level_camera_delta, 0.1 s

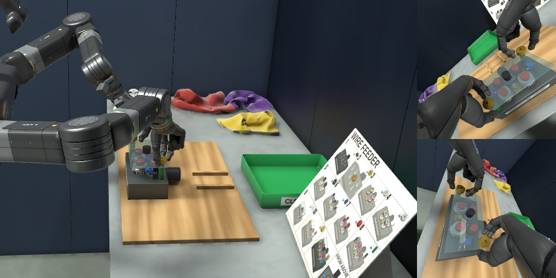R -77 638 1407, 0 100 0, 34 0 94, 35, tips 15 22 125, 24 72 125, 6 71 125, -9 40 65, -21 39 59. L -174 639 1554, 0 100 -1, -99 0 -12, 34, tips 15 -22 124, 24 -71 126, 6 -71 125, -10 -40 66, -21 -39 60. Base. Camera 762, 3 38 93, 100 -8 0

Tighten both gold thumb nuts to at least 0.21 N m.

R501501500500453500499t500500500i500499500m500499500r500500500l501500500 L501501500501450500501t500500500i500499500m500500500r500500500l500500500 B500500500
